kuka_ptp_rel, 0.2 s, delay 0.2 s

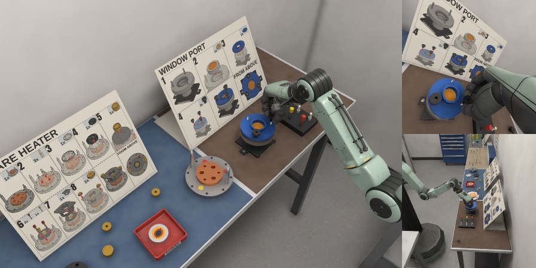R joints -6 21 103 -10 -89 14, 688 47 998, 0 1 -100, 98 -19 0, 18, tips 19 38 148, 30 75 150, 8 75 149, -13 52 67. Torso joints 716. Camera 90 686 1899, 55 -34 -76, -53 -85 0

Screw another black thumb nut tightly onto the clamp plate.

PTP_REL {A1 -0.12, A2 -0.32, A3 0.18, A4 -0.07, A5 0.12, A6 0.12}
GRIP(2.6)
